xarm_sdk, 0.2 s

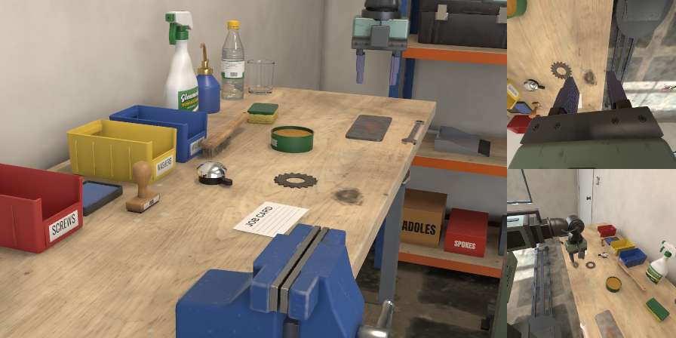R 69 -422 188, -1 0 -100, -15 99 0, 47. Camera 1242 -235 393, -89 -32 -31, -34 94 2
arm.set_servo_cartesian([68.7, -422.0, 188.0, 180.0, -0.3, -171.1])
arm.set_gripper_position(422)

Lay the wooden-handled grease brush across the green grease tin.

arm.set_servo_cartesian([122.7, -419.2, 188.0, 179.8, 0.1, -168.6])
